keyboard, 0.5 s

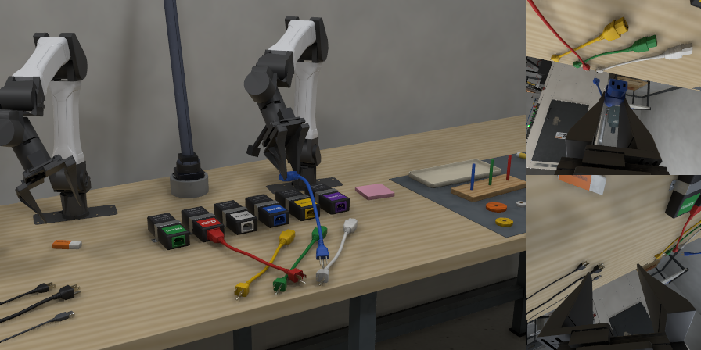R -426 597 1493, 49 80 -34, 83 -32 46, 75. L 52 566 1613, 34 69 -64, 88 0 47, 26. Camera 719, 0 33 94, 100 1 0

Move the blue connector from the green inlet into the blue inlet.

L> d4 f96 w24 i11 q1 j4 x10
